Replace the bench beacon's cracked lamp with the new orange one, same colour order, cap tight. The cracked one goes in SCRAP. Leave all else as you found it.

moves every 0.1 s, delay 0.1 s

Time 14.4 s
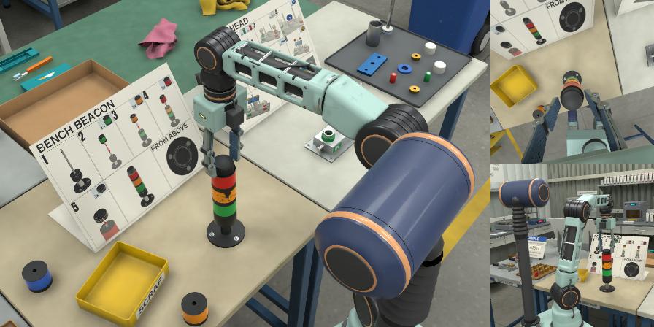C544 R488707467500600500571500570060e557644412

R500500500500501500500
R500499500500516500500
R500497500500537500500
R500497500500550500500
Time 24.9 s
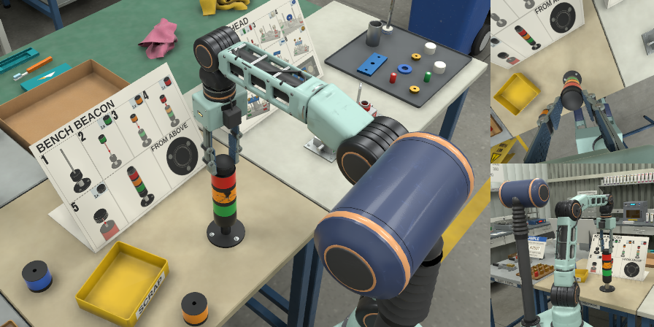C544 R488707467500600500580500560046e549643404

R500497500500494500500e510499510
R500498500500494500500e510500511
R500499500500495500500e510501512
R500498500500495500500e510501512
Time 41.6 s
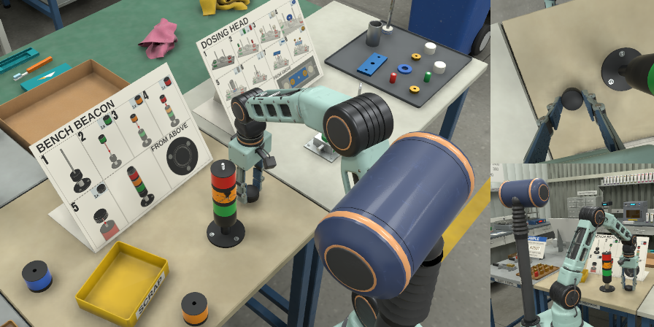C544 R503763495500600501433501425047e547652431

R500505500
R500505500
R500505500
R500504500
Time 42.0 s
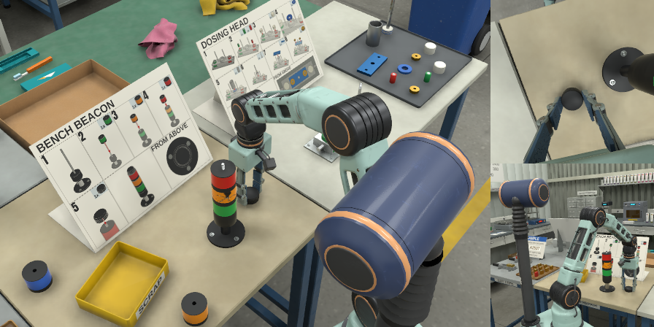C544 R503765495500600500433500425047e547652432

R500500500
hold
hold
hold
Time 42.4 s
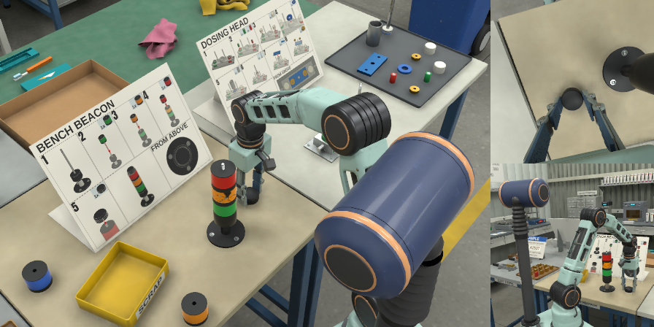C544 R503765495500600500433500425047e547652432

hold
hold
R500500500500500500533
hold
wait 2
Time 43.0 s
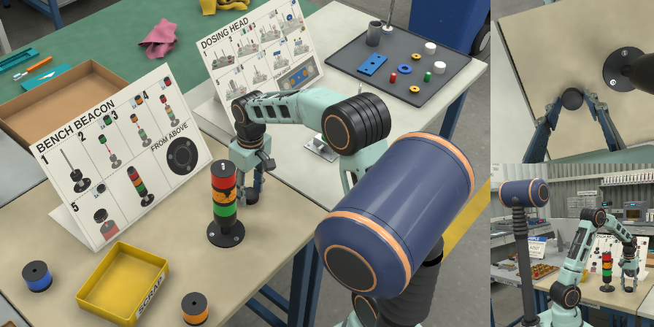C544 R503765495500600500433500425059e547652432

hold
hold
hold
R500495500
R500488499
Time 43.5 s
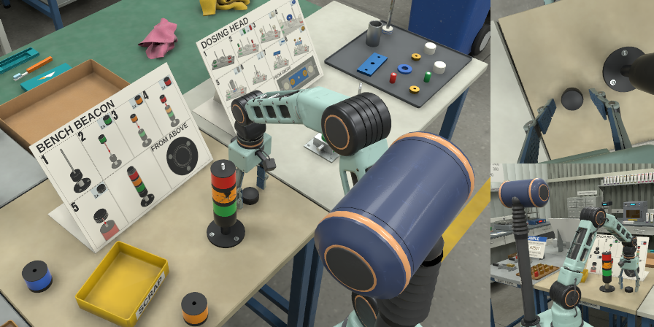C544 R503765495500600500433500425080e547652431

R500476500
R500463500
R500453500
R500448500
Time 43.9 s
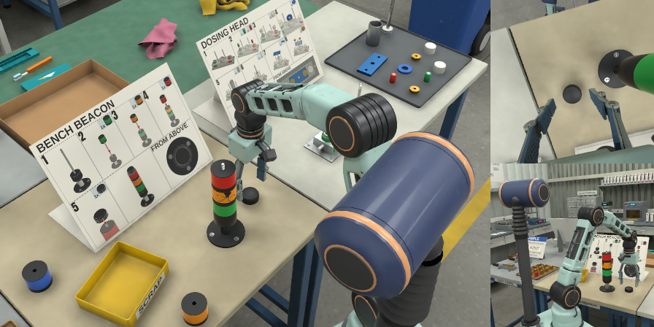C544 R503752495500600500433500425080e550649426

R500448500500500500500
R500447500
R501446500
R500447500
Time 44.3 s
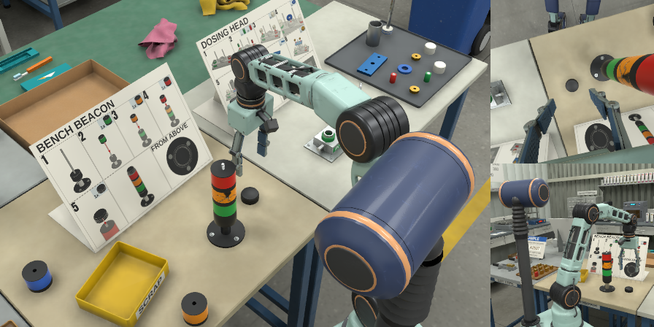C544 R503731495500600501433500426080e552647422

R498448497
R495449491
R489458479
R482469467
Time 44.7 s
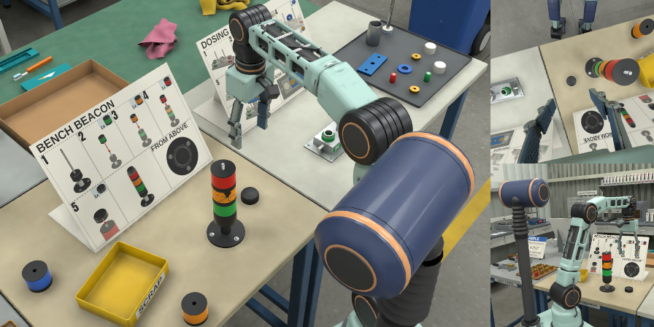C544 R502706492500600501433500426080e552646419

R477482459
R476493456
R478502461
R482509468
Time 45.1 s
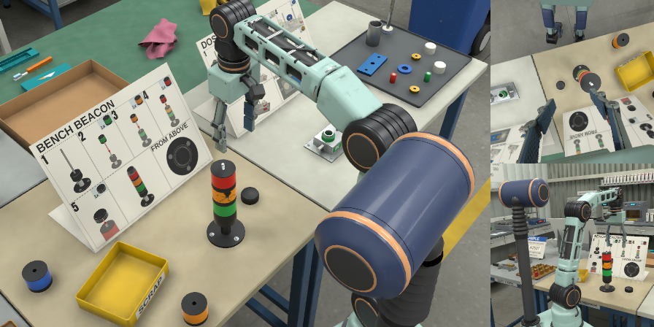C544 R492699474500600501433501426080e553644411

R489520480
R495531491
R499534498
R500530500
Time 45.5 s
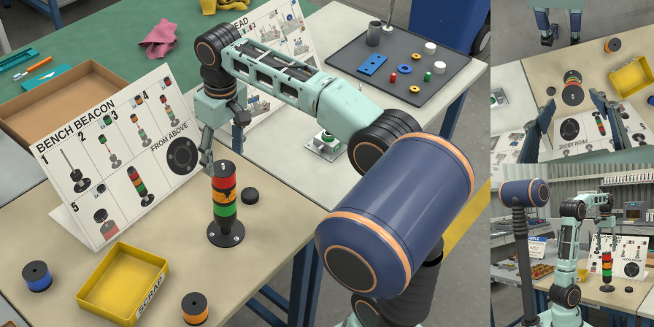C544 R488707467500600501433501426080e554643408

R500521500
R500513500
R500506500
hold
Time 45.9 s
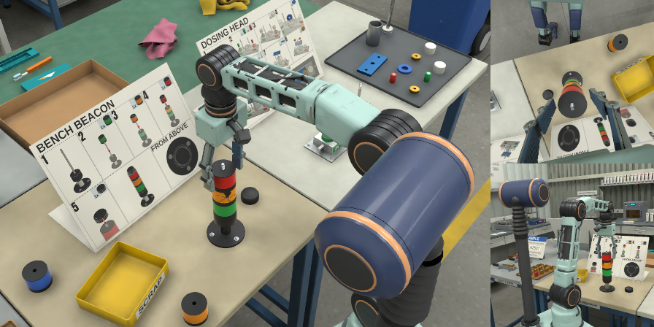C544 R488718466500600500433500426080e554643408

hold
R500500500500500500464
hold
hold
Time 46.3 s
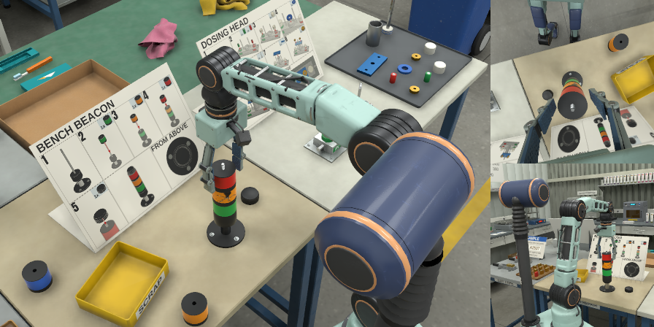C544 R488718467500600500433500426076e554643408

hold
hold
hold
hold
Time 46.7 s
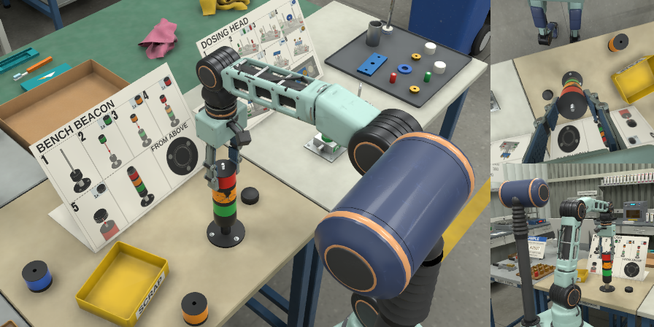C544 R488718467500600500433500426055e554643408

R500495500
R500489500
R500477500
R500465500
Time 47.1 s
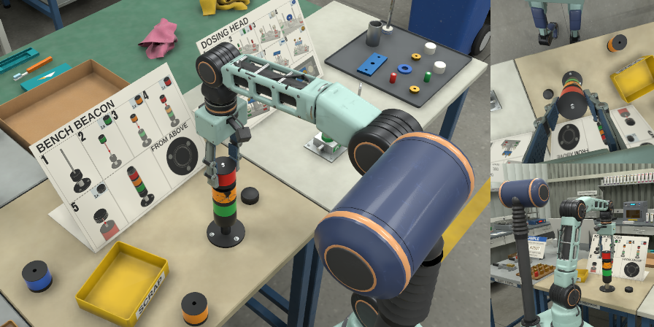C544 R488714466500600500433500426055e554643408

R501459500
R500458500
R488468498
R472480496
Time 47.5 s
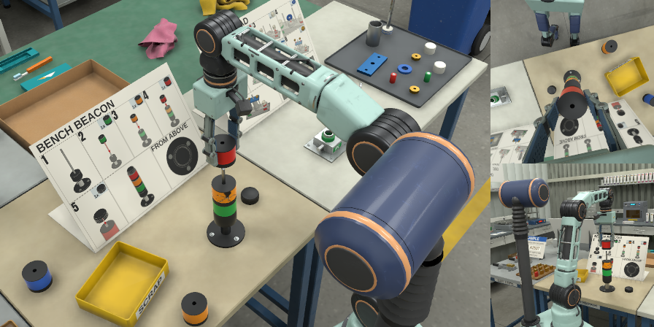C544 R487695466499600501433500426055e552644410

R458493495
R451501494
R451512493
R456523494
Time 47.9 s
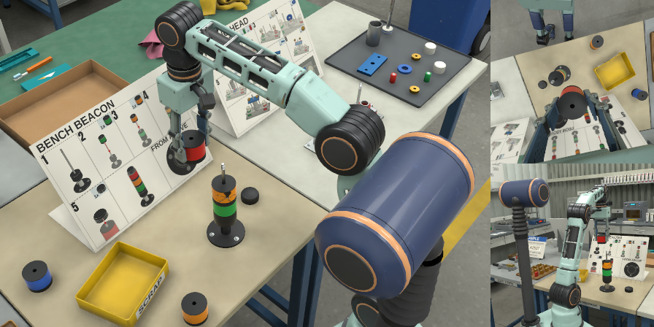C544 R467695463501600500433501426055e538650419

R468535496
R482544498
R493549499
R498551500
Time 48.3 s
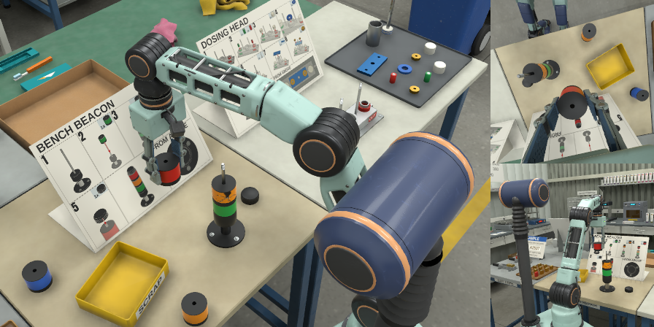C544 R457714462501600500433501425055e534652420

R500551500
R501551500
R501551500
R500550501
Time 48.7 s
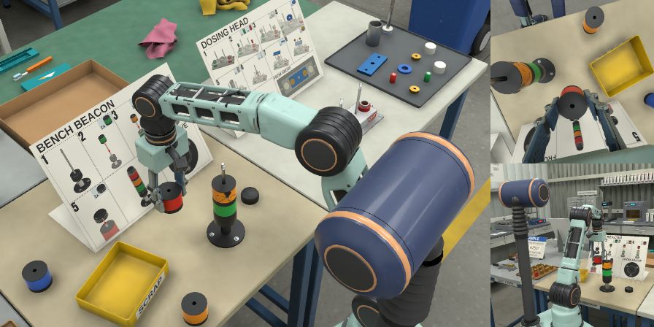C544 R457736462500600500433501426055e534652421

R500547500
R500541499
R500533499
R500526500
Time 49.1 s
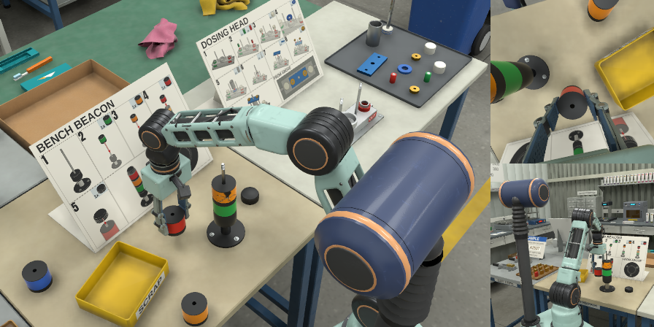C544 R457755462500600501433501425055e531655424

R500518500
R500512500
R500506500
hold
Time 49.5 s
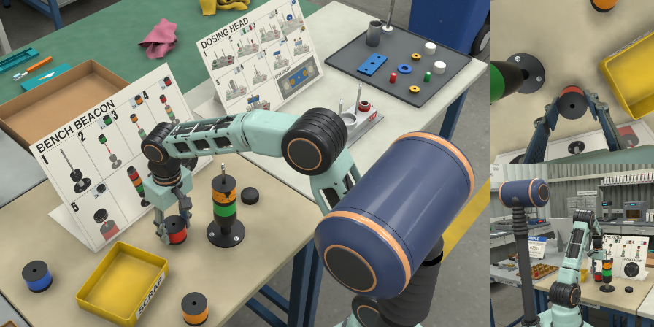C544 R457761462500600501433500425055e529656425

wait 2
R500501500
R500503500
R501504500
R500504500
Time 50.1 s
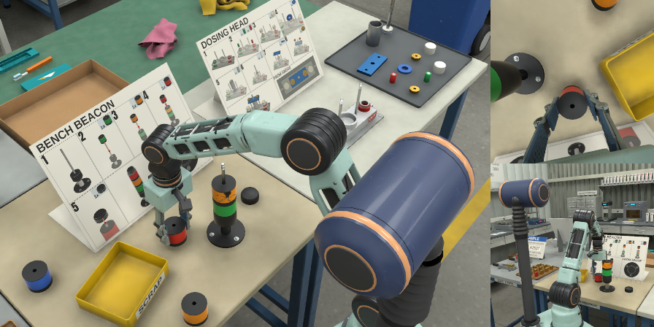C544 R457762462500600501433500425055e529656425

R500504500
R500505500
R500500500
hold
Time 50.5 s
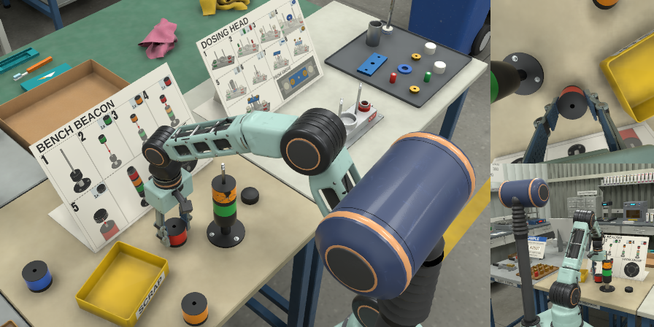C544 R457763462500600501433500425055e529657425

hold
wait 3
R500500500500500500525
hold
hold
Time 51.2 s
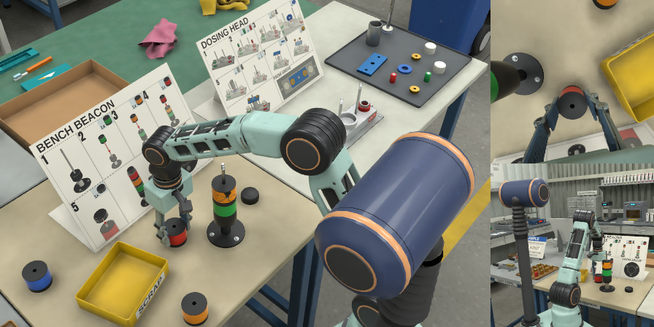C544 R457763462500600501433500425056e529657425

hold
hold
R500496500
R500489500
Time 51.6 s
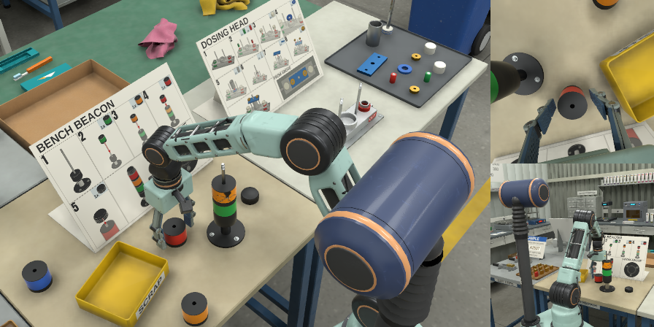C544 R457763462500600501433500425080e529656425

R500477500
R500463500
R501454500
R500448500
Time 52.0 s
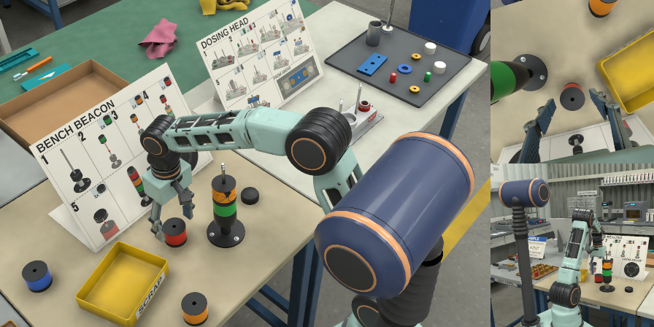C544 R457750462500600501433500426080e532653422

R500446500
R500447500
R500448500
R500446500
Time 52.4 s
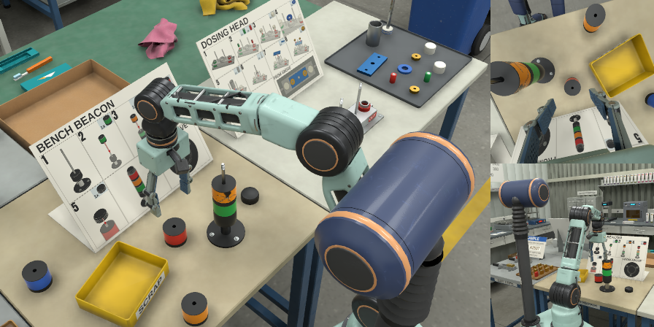C544 R458730462500600501433500426080e535652420

R506449501
R514452502
R528460504
R541473506
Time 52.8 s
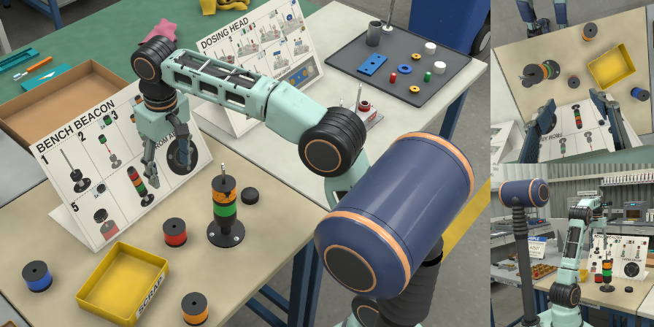C544 R460707463500600501433500426080e536651419

R548485507
R548495507
R540506505
R529517504
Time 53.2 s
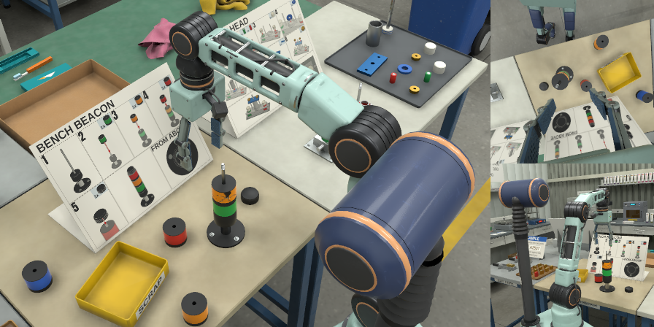C544 R480699465499600501433500426080e549645412

R516527502
R506535501
R501540500
R500540501
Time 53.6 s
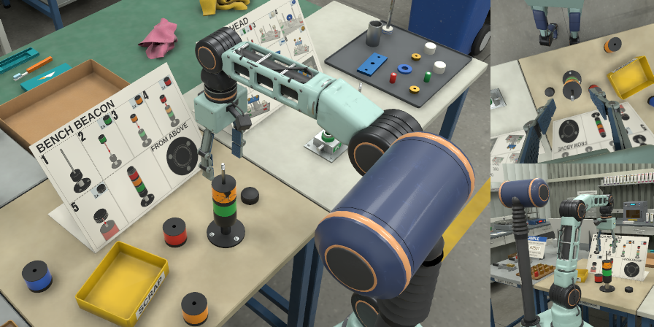C544 R488710467499600500433500426080e554643408

R500536500
R500530500
R500522500
R500513500
